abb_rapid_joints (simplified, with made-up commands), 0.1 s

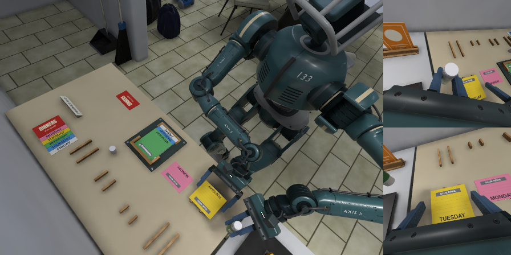R joints 66 -8 -89 82 19 -85 -97, 498 158 47, 73 11 -67, 16 -99 1, 110. L joints 110 69 -121 117 53 -38 -127, 538 271 135, 72 -21 -66, -28 -96 0, 22. Torso joints 337. Base. Camera 757 221 797, -41 -37 -84, -80 58 13
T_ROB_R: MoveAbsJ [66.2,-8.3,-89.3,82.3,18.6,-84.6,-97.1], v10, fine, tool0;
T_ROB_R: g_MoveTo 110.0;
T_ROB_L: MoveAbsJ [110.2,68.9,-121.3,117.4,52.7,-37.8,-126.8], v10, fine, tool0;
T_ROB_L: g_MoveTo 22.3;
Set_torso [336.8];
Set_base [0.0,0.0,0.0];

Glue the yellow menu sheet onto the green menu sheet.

T_ROB_R: MoveAbsJ [65.9,-8.0,-89.6,81.9,18.3,-83.9,-97.0], v30, fine, tool0;
T_ROB_L: g_MoveTo 0.0;
Set_base [0.1,-0.1,0.0];
